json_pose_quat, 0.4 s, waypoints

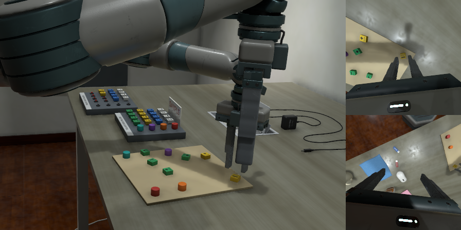R 674 -343 282, 0 0 -100, 29 96 0, 128. L 765 61 54, -1 0 -100, 82 -57 -1, 34. Base. Camera 491 -1001 534, 9 95 -31, 100 -7 5
{"right": {"position": [0.674, -0.343, 0.282], "rotation": [0.001, -0.145, -0.989, -0.002], "gripper": 0.128}, "left": {"position": [0.765, 0.061, 0.054], "rotation": [0.004, -0.885, -0.466, 0.003], "gripper": 0.034}, "base": [0.000, 0.000, 0.000]}

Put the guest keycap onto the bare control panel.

{"right": {"position": [0.673, -0.342, 0.283]}, "left": {"position": [0.765, 0.065, 0.021], "rotation": [0.001, -0.885, -0.465, -0.001]}}
